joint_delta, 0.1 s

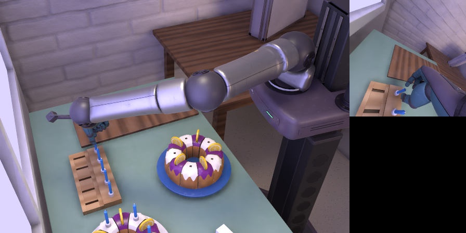R joints -22 86 -63 54 30 67 91, 667 -133 92, 0 0 -100, -24 -97 0, 9, tips 15 29 125, 15 64 126, 6 43 74, -10 41 65, -22 39 59. Torso joints 818. Base. Camera 658 795 945, -21 -73 -65, -96 29 0

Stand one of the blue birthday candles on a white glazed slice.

R507519507486503492513501t500500500i500500500m500500500r500500500l500500500 B500500500
